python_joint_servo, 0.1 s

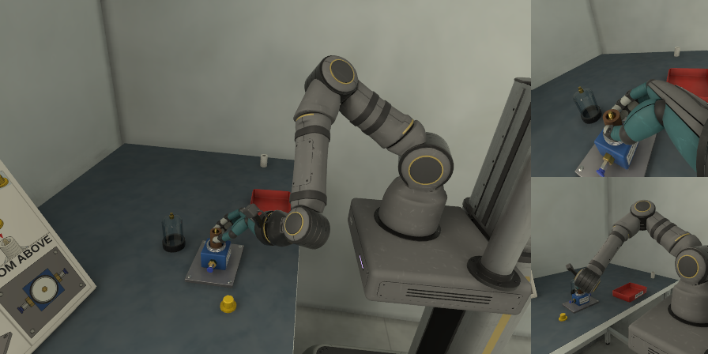R joints 15 53 60 123 66 -94 30, 485 124 931, 82 9 -57, 11 -99 0, 20, tips 13 23 104, 18 56 105, 3 56 105. Torso joints 560. Base. Camera 362 699 1371, 5 -89 -46, -100 -8 5
arm.servo_j([0.266, 0.922, 1.043, 2.154, 1.146, -1.648, 0.520])
arm.gripper.move(0.020)
arm.move_thumb(0.013, 0.023, 0.104)
arm.move_index(0.018, 0.056, 0.105)
arm.move_middle(0.003, 0.056, 0.105)
torso.move(0.560)
base.move(0.000, 0.000, 0.000)

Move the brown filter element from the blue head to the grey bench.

arm.servo_j([0.269, 0.919, 1.046, 2.155, 1.148, -1.647, 0.518])
arm.gripper.move(0.004)
arm.move_thumb(0.014, 0.032, 0.102)
arm.move_index(0.018, 0.050, 0.104)
arm.move_middle(0.003, 0.053, 0.104)
